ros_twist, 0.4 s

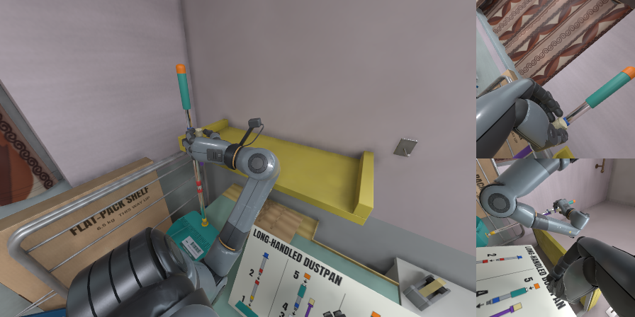R 327 40 1072, 61 60 -52, -3 67 74, 0, tips 15 38 123, 24 48 124, 6 50 124, -13 51 121. L 313 496 1364, 29 96 0, 96 -29 -4, 21, tips 17 -24 124, 25 -62 125, 6 -62 125, -14 -60 121. Head 50 31. Camera 108 69 1554, 55 66 -52, 77 -64 0

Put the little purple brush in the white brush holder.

right_twist: {linear: {x: 0.000, y: 0.000, z: 0.000}, angular: {x: 0.00, y: 0.00, z: 0.00}}
right_gripper: {position: 0.000}
right_thumb: {thumb_x: 0.000, thumb_y: 0.000, thumb_z: 0.000}
right_index: {index_x: 0.000, index_y: 0.000, index_z: 0.000}
right_middle: {middle_x: 0.000, middle_y: 0.000, middle_z: 0.000}
right_ring: {ring_x: 0.000, ring_y: 0.000, ring_z: 0.000}
left_twist: {linear: {x: -0.016, y: -0.092, z: 0.019}, angular: {x: 0.00, y: 0.00, z: 0.00}}
left_gripper: {position: 0.046}
left_thumb: {thumb_x: 0.000, thumb_y: 0.018, thumb_z: 0.000}
left_index: {index_x: 0.002, index_y: -0.033, index_z: 0.000}
left_middle: {middle_x: 0.000, middle_y: -0.030, middle_z: 0.000}
left_ring: {ring_x: -0.003, ring_y: -0.035, ring_z: 0.000}
head: {pan: 0.00, tilt: 0.00}
